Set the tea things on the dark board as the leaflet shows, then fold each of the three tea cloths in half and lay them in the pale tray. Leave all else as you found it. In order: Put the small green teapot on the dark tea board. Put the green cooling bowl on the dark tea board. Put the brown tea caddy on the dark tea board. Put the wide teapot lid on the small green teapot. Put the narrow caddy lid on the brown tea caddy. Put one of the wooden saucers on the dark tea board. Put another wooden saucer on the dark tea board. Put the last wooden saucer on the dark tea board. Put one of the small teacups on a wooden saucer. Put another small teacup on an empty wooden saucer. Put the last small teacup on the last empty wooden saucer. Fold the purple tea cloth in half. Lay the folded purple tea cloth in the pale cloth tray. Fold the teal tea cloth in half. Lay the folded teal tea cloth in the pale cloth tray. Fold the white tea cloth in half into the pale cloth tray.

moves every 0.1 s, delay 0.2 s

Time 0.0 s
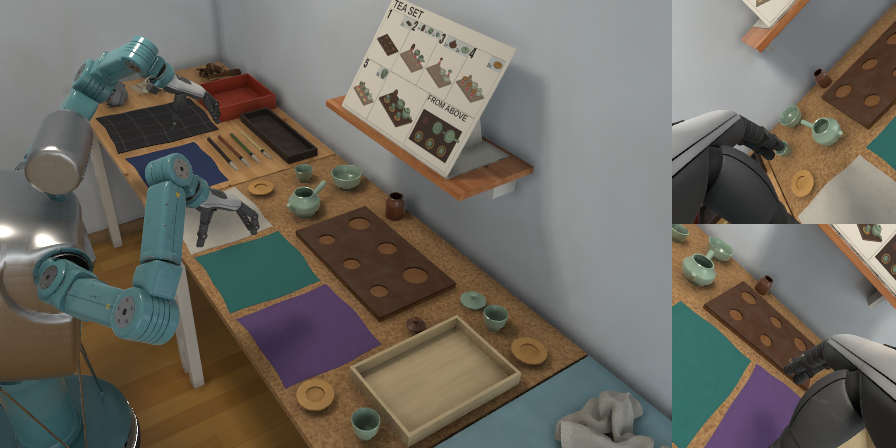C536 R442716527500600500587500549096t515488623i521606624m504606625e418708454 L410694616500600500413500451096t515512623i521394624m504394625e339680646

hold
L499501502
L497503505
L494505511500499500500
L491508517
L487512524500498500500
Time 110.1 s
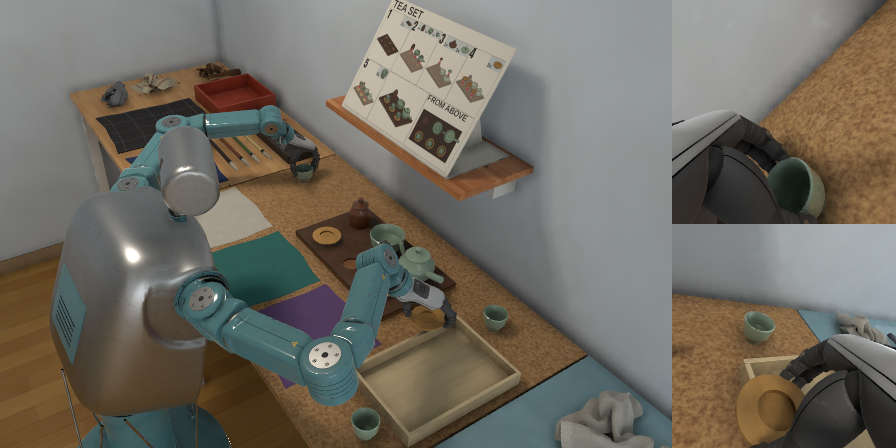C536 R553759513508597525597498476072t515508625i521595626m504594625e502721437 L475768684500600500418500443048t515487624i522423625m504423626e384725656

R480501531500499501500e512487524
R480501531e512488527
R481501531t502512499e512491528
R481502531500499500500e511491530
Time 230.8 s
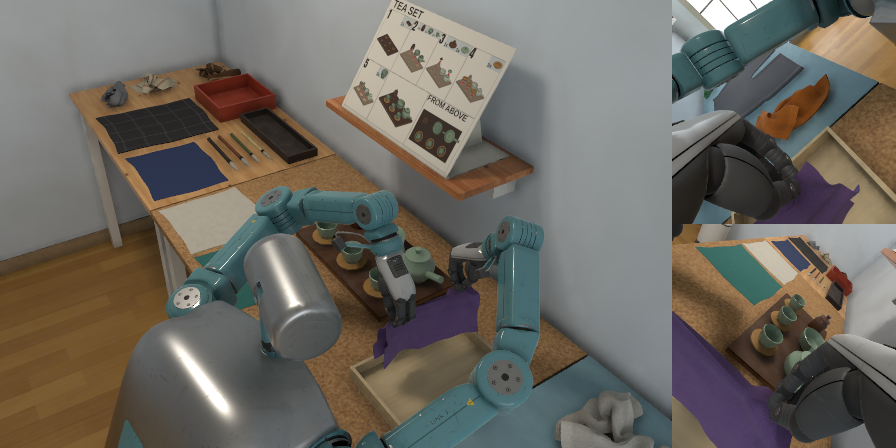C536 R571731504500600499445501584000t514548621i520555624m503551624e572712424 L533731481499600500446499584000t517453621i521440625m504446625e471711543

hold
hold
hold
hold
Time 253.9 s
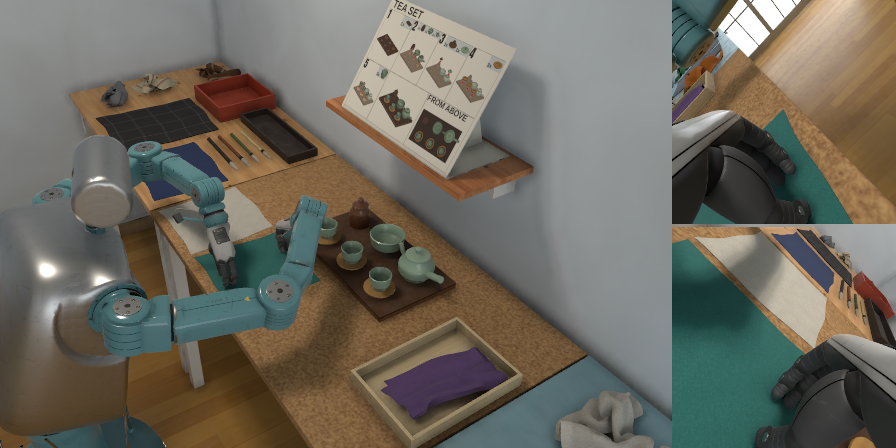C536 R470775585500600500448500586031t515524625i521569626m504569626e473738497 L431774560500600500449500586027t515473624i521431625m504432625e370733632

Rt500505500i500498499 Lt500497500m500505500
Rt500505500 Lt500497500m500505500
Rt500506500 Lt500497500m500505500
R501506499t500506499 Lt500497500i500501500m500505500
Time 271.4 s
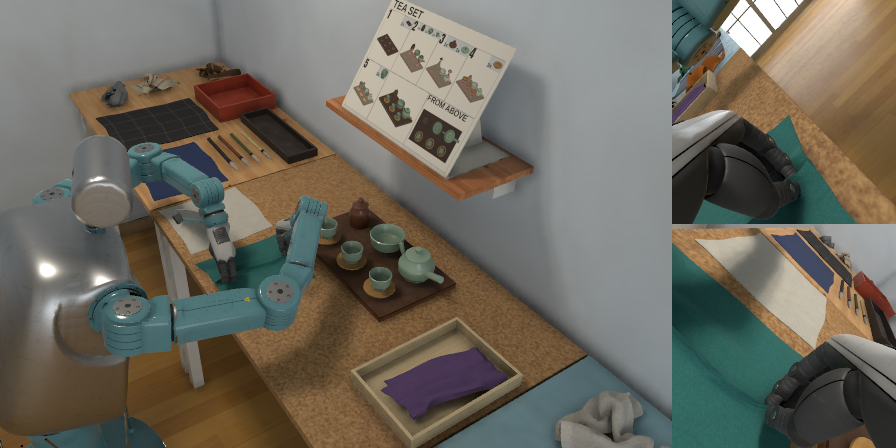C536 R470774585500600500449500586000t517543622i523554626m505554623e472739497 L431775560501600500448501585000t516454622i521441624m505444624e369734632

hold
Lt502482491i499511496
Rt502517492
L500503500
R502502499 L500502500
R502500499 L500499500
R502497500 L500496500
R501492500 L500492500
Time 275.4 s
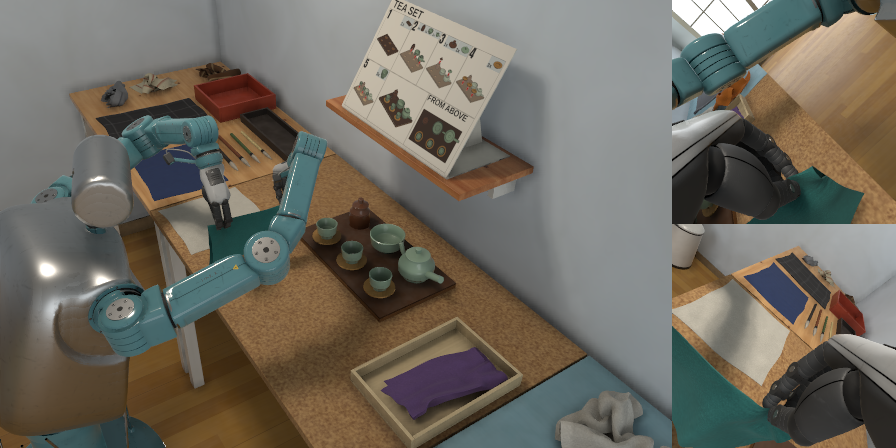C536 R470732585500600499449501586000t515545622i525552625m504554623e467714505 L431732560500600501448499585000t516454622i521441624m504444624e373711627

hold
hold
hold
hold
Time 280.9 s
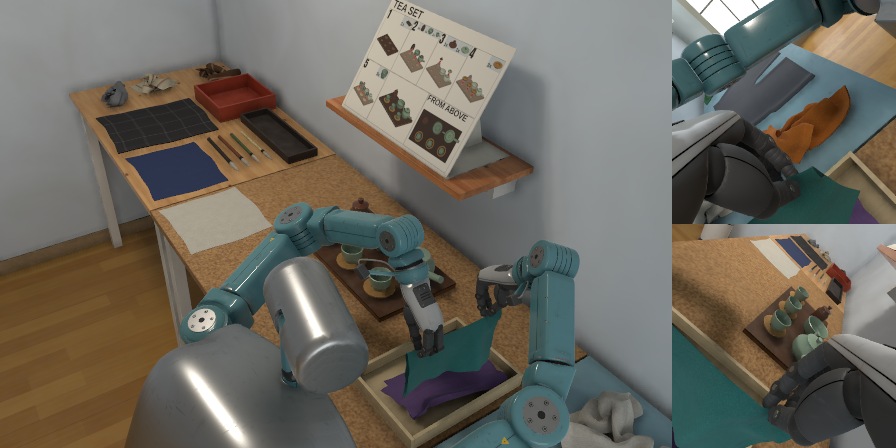C536 R582732487500600499446501584000t515545622i525552625m504554623e582714408 L544732462500600501445499584000t515454622i521441624m504444624e483711526

hold
hold
hold
hold
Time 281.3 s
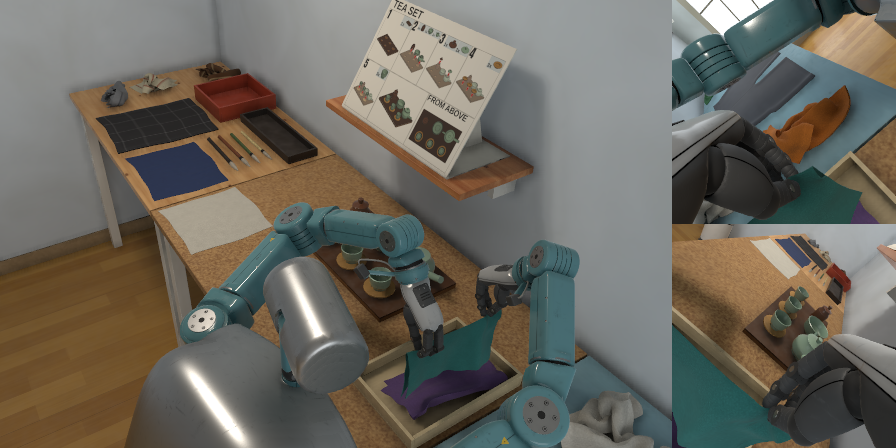C536 R582732487500600499446501584000t515545622i525552625m504554623e582714408 L544732462500600501445499584000t515454622i521441624m504444624e483711526

hold
hold
hold
hold
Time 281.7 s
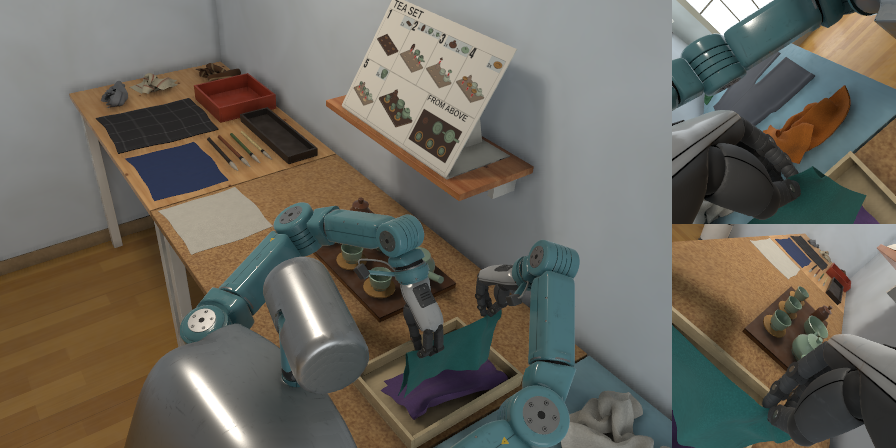C536 R582732487500600499446501584000t515545622i525552625m504554623e582714408 L544732462500600501445499584000t515454622i521441624m504444624e483711526

hold
hold
hold
hold
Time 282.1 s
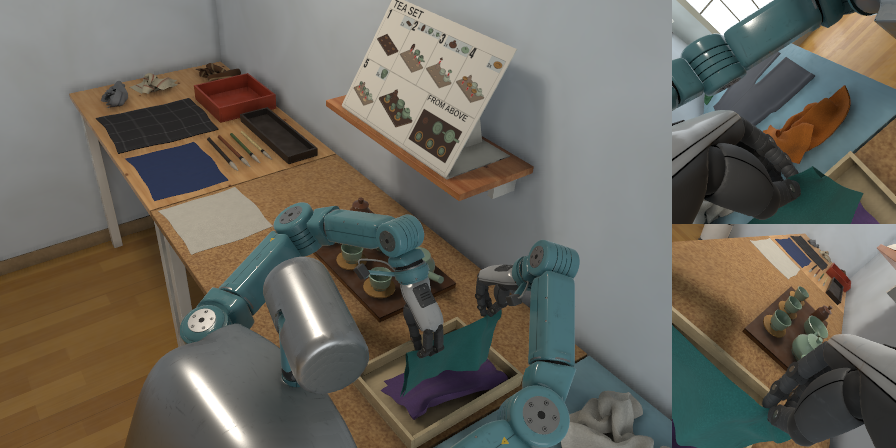C536 R582732487500600499446501584000t515545622i525552625m504554623e582714408 L544732462500600501445499584000t515454622i521441624m504444624e483711526

hold
hold
hold
hold
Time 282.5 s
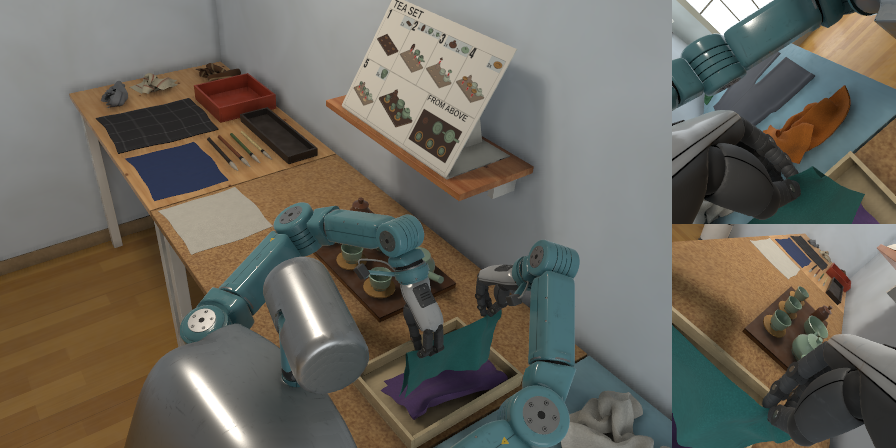C536 R582732487500600499446501584000t515545622i525552625m504554623e582714408 L544732462500600501445499584000t515454622i521441624m504444624e483711526

hold
hold
hold
hold
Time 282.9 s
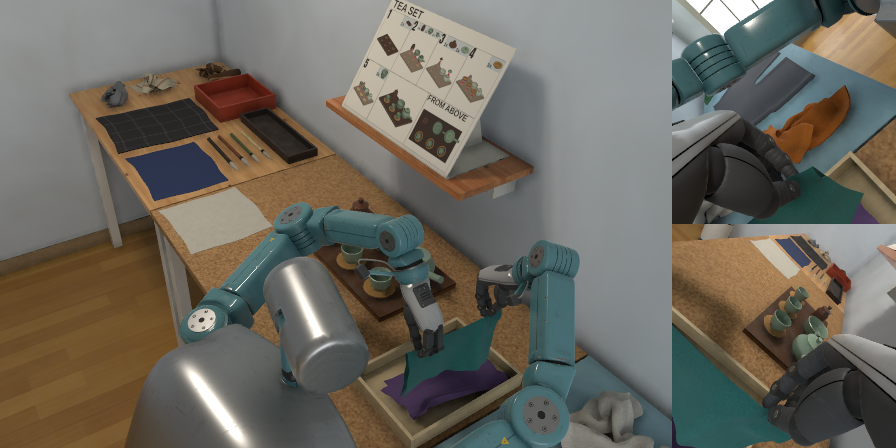C536 R582732487500600499446501584000t515545622i525552625m504554623e582714408 L544732462500600501445499584000t515454622i521441624m504444624e483711526

hold
R502501497 L502501497
R504503494500499500500 L504503494
R506504492 L506504491500499500500
R506505491500498500500 L506505491
R506506490 L506506491499499500500
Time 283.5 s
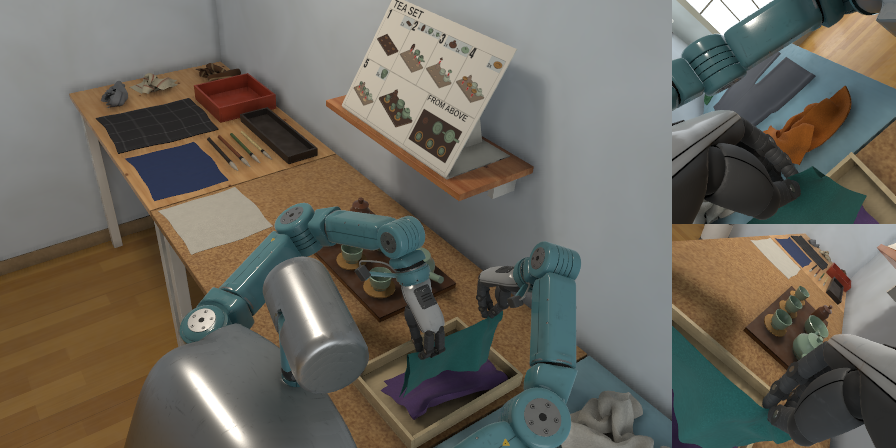C536 R583732486500600499446501584000t515545622i525552625m504554623e583715406 L545732460500600501445499584000t515454622i521441624m504444624e484711525

R506507491 L506507491
R506507492 L505507492
R504507493 L504507493
R503507495 L503507494
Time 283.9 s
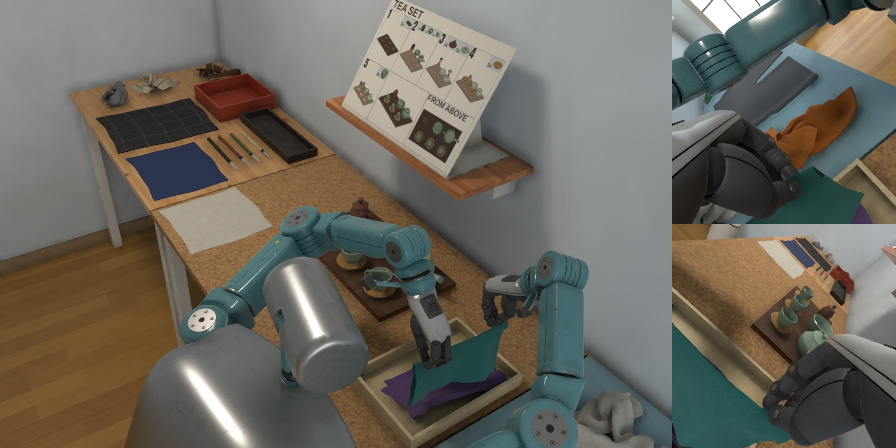C536 R586735482500600500444501583000t515545622i525552625m504554623e585717403 L547735457500600500444500583000t515454622i521441624m504444624e487712523

R503508497 L502508496
R501508500 L501508500
R499508502 L499508502
R497508504 L497508504499500499500
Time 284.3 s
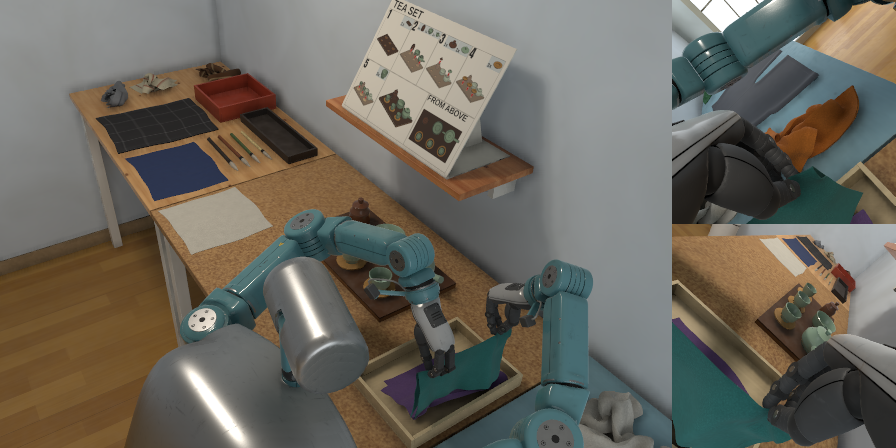C536 R587738480500600499444501583000t515545622i525552625m504554623e587720400 L549738454500600500444500583000t515454622i521441624m504444624e489713522

R496508505 L496508506
R496507507 L495507507499500499500
R496507507499500499500 L495506507499499499500
R495507508 L495507507498500499500
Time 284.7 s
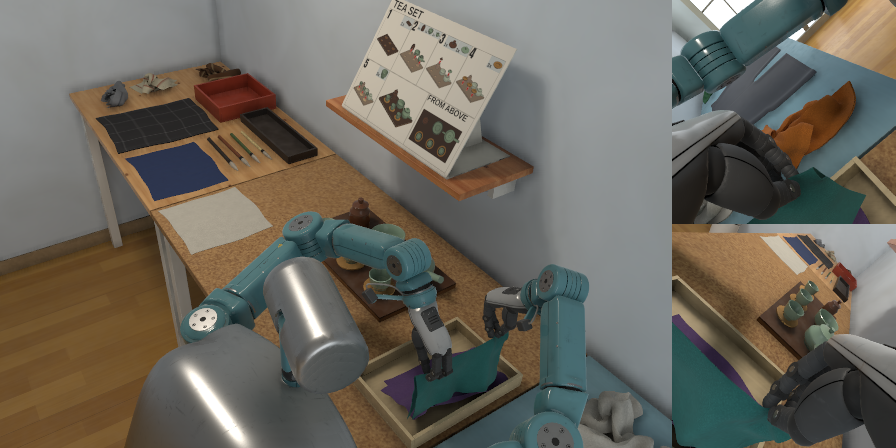C536 R586741481500600500444501583000t515545622i525552625m504554623e587722401 L548741455501600499444501583000t516454622i521441624m504444624e487716524

R494507509499500499500 L494507508
R494507509 L494507509499500499500e488505509
R493507509 L493507510499500499500e487505509
R493509511499500499500 L492509511498500499500e487509509
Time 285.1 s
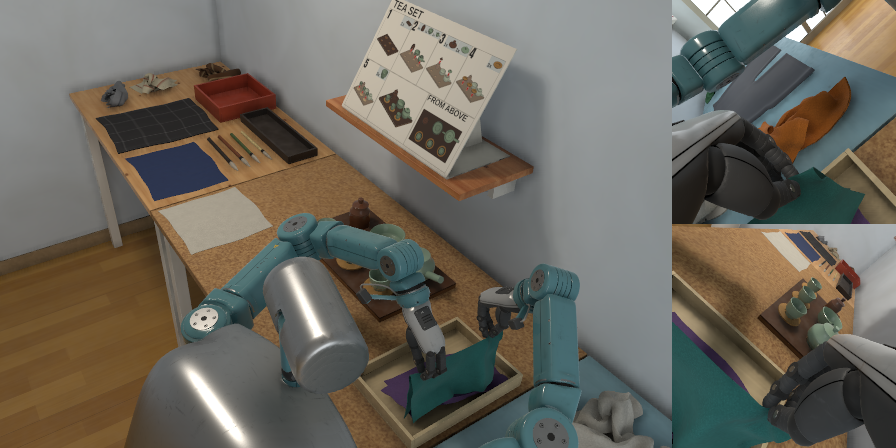C536 R584744485501600498444502583000t515545622i525552625m504554623e586723404 L546744459502600497444504583000t515454622i521441624m504444624e484719528

R492510513 L492510512e485510510
R491511514 L491510514498500499500
R491510513499500500500 L490510514
R492509512 L492509512
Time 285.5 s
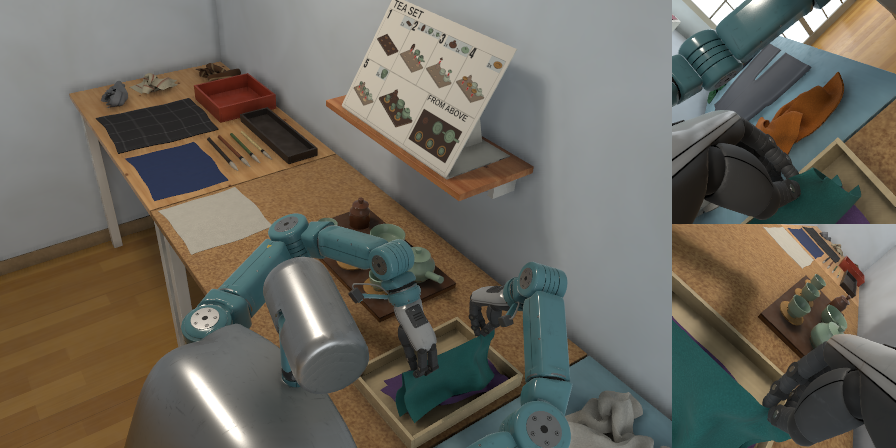C536 R581748489502600497444504583000t515545622i525552625m504554623e584723407 L543748463504600495444506583000t515454622i521441624m504444624e478722531

R494507510499500499500 L494507509499500500500
L497504505
hold
hold
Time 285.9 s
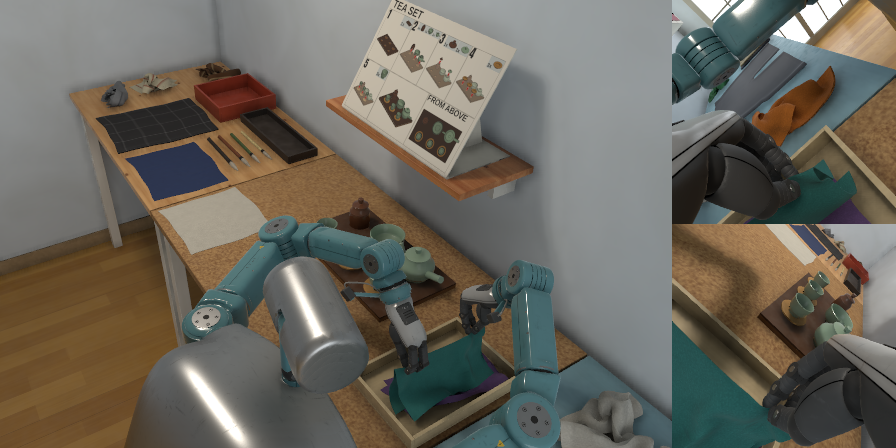C536 R578751494503600495444505583000t515545622i525552625m504554623e581725412 L540751468505600493444508583000t515454622i521441624m504444624e472726535

hold
hold
R497500504 L497500503
R495501507 L494501507499500499500
R492502510 L492502511
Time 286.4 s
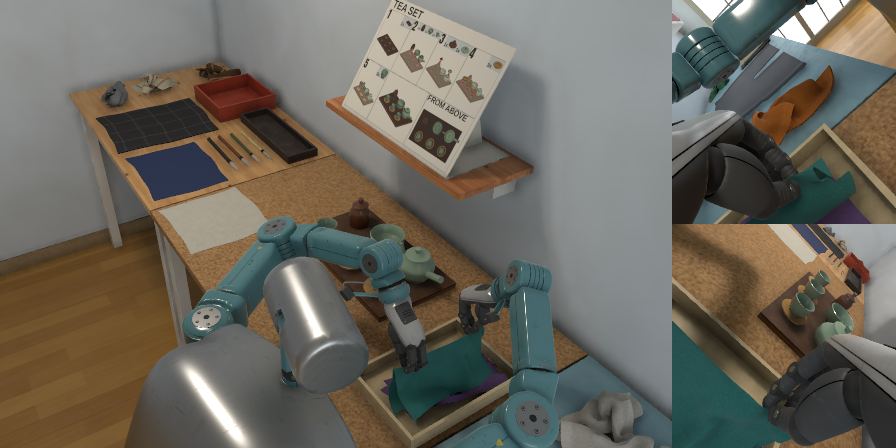C536 R577752494503600495444506583000t515545622i525552625m504554623e581725412 L539752469505600493444509582000t515454622i521441624m504444624e472727535

R492503511499500499500 L491502513499500499500
R491503512 L490502513498500499500
R491503512499500499500e491495511 L490503513
R492505511499500499500 L492505512499500499500
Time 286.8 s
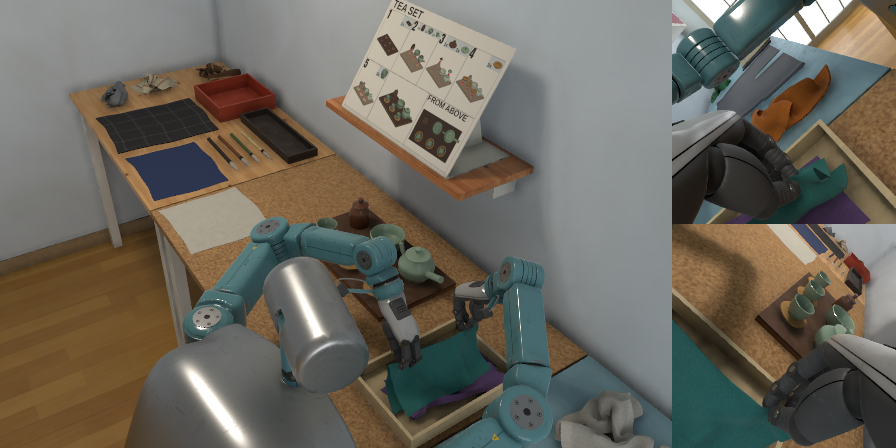C536 R575752498503600495444506583000t515545622i525552625m504554623e579724416 L536752473506599492444510582000t515454622i521441624m504444624e467728537

R494506509 L493507510499500499500
R495508509499500499500 L494508509498500499500
R495509509 L494509509498500499500
R495510508 L495510508
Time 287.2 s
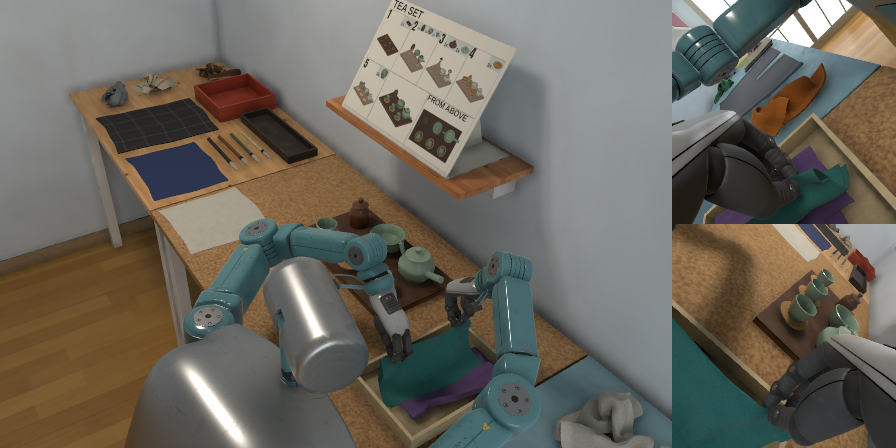C536 R571754502505600493444508582000t515545622i525552625m504554623e575723420 L533754477508599489444513582000t515454622i521441624m504444624e460731539

R495510506 L496510506499500500500
R497510505 L497510505
R497510505 L497509504e491502502
R497510504 L497510504
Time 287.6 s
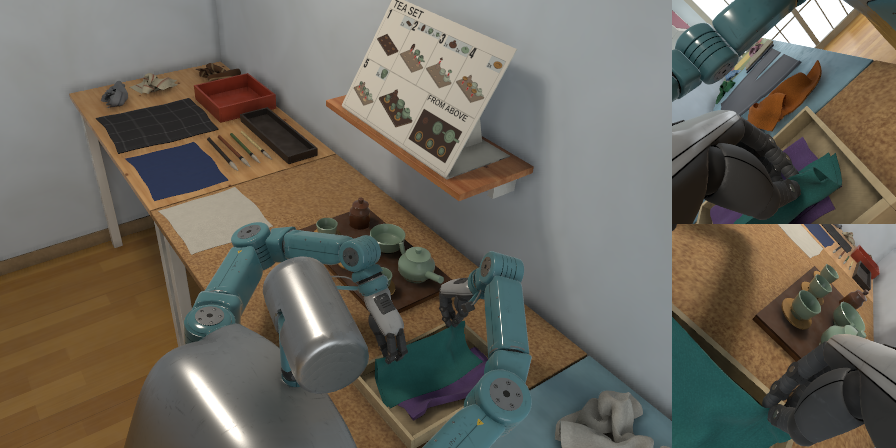C536 R569758506505600493444509582000t515545622i525552625m504554623e573725423 L531758481509599487444515582000t515454622i521441624m504444624e455735540

R498509503 L498509504
R499508502 L498508502
R499506502 L499506501
hold
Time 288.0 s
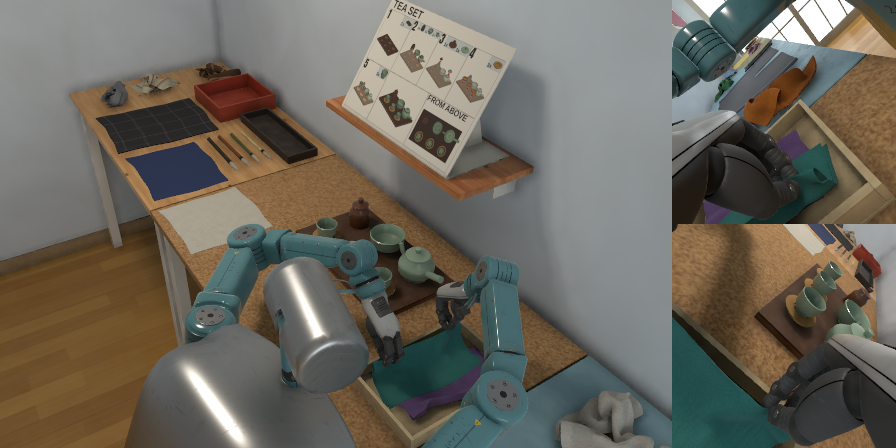C536 R568762507505600493444509582000t515545622i525552625m504554623e572727424 L530762482508599487444516582000t515454622i521441624m504444624e453736540

hold
hold
R503495497 L503495496501500500500
R507489493501500501500 L507489492502500501500
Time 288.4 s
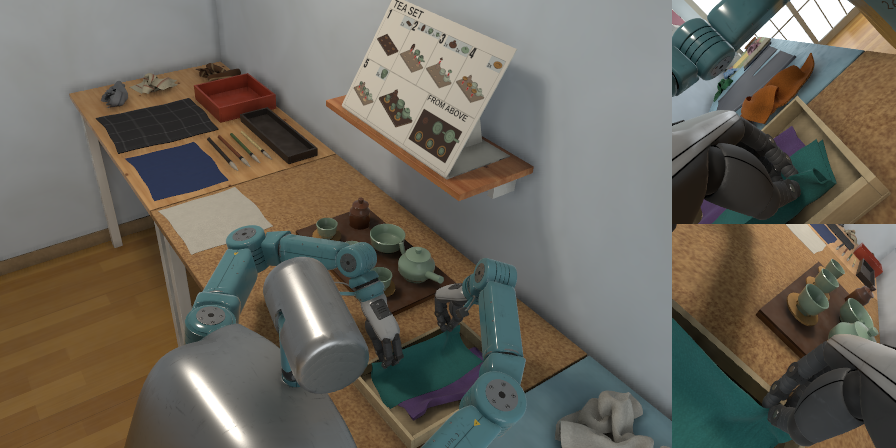C536 R568764508505600493444509582000t515545622i525552625m504554623e572728424 L529764483508599487444515582000t515454622i521441624m504444624e452737540

R510483488502500501500 L510483487502500501500
R511480486502500501500 L512480485503500502500
R511479486502500501500 L512479484503500502500
R511480486502500502500 L512479484503500502500
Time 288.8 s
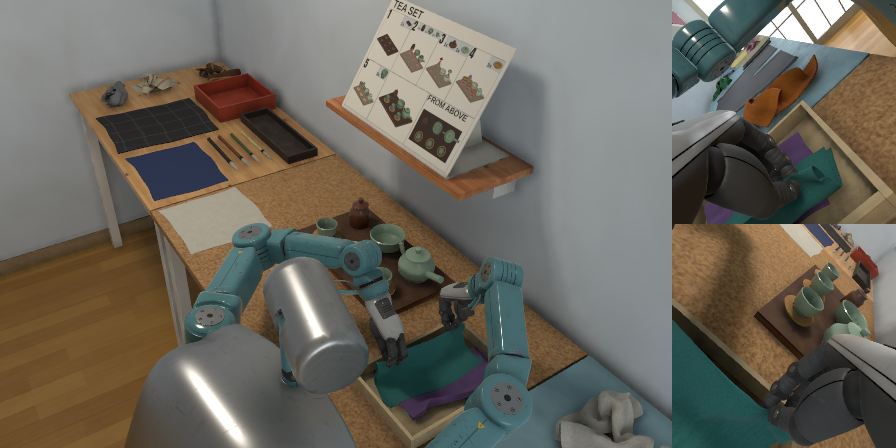C536 R570760505504600494444507583000t515545622i525552625m504554623e574727422 L532760480507599489444513582000t515454622i521441624m504444624e457734539

R509481486e509491487 L510481485503500502500
R508482487501500501500e508490488 L509482486
R508483488501500501500 L508483487502500501500e517484492
R508483489501500501500 L508483488502500501500e516482491
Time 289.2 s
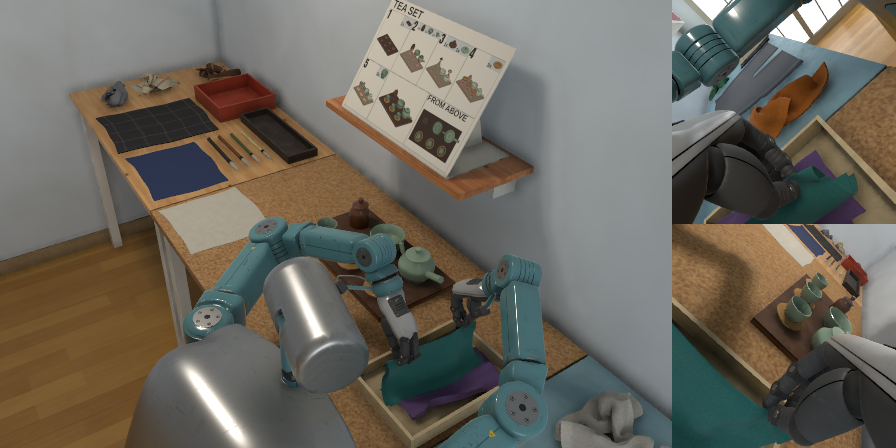C536 R574751499502600497444504583000t515545622i525552625m504554623e578724416 L537751473504600494444508583000t515454622i521441624m504444624e468727536

R508483489 L508484488502500501500
R508485489501500500500 L508485489502500501500
R508488488 L508487489502500501500
R508489488501500501500 L507489488
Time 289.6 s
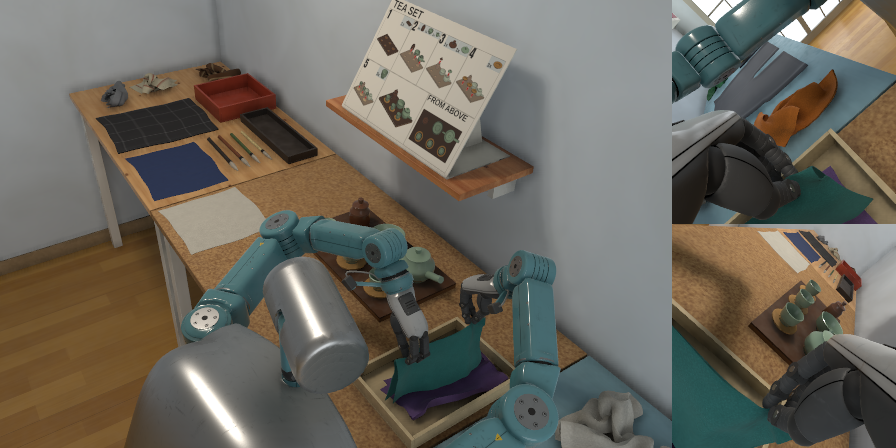C536 R577744494501600498444502583000t515545622i525552625m504554623e581720412 L540744468502600496444504583000t515454622i521441624m504444624e475721533

R508490488 L507491488501500501500
R508492488 L508492488
R509493487 L509493487501500501500
R508495488 L509494487
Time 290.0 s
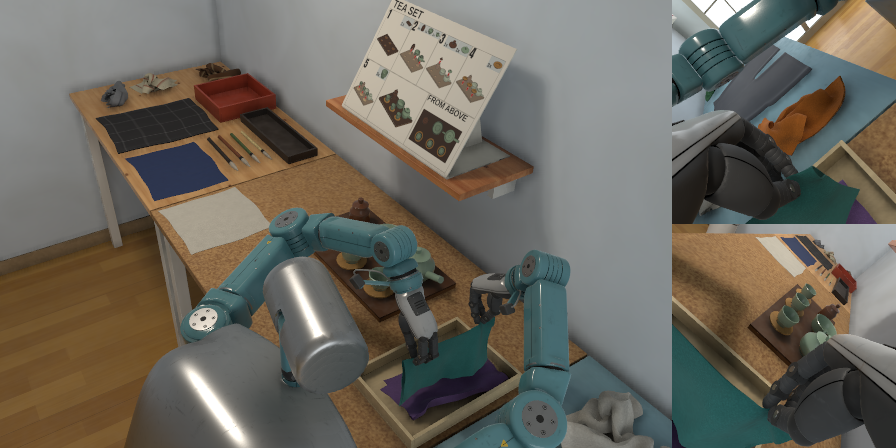C536 R581739490500600499444501583000t515545622i525552625m504554623e583719408 L543739464501600499444502583000t515454622i521441624m504444624e481716529

R508496488501500500500 L508496488
R507498489 L507497489
R507500490 L506500490
R506503491 L506503491
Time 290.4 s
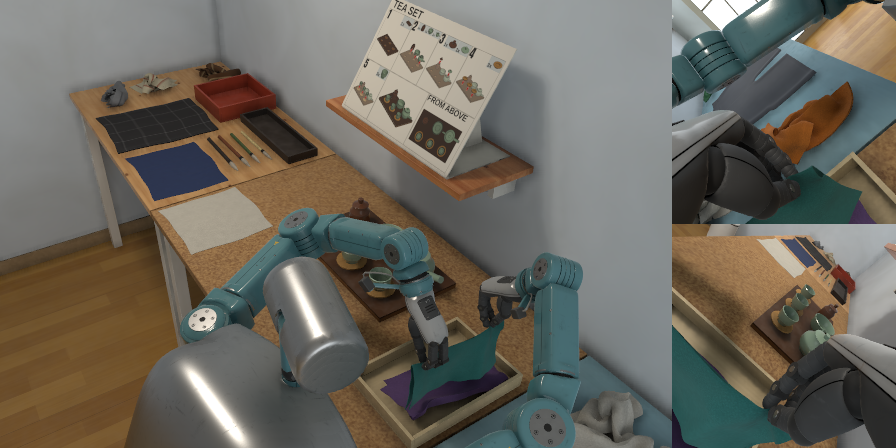C536 R584737484500600500444500583000t515545622i525552625m504554623e585719404 L547737458500600500444500583000t515454622i521441624m504444624e486714525

R505505493 L505505492
R504506494 L504506494e503498497
R502506497 L502506497
R500506500 L500506500
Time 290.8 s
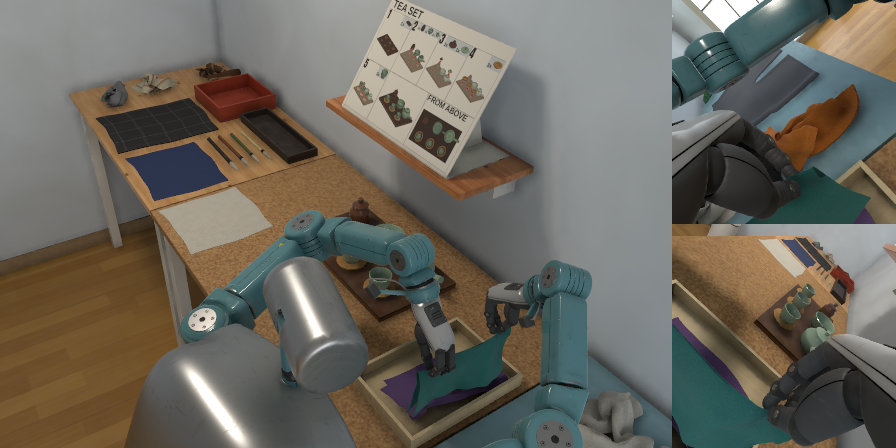C536 R587738481500600501444500583000t515545622i525552625m504554623e587720401 L549738454500600500444500583000t515454622i521441624m504444624e489714522

R499506502 L498507502
R499507503 L498507503
R498507504 L498507503
R497508504 L497508504
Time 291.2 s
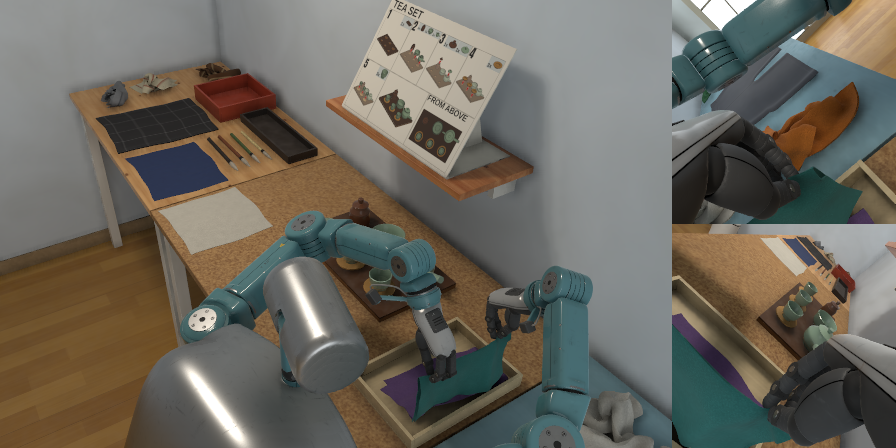C536 R587740480500600501444500583000t515545622i525552625m504554623e588722400 L550740454500600500444500583000t515454622i521441624m504444624e489714523

R496509505 L496509506
R495511507 L495510508
R493512510499500500500 L493512510
R492513512 L492513512499500499500
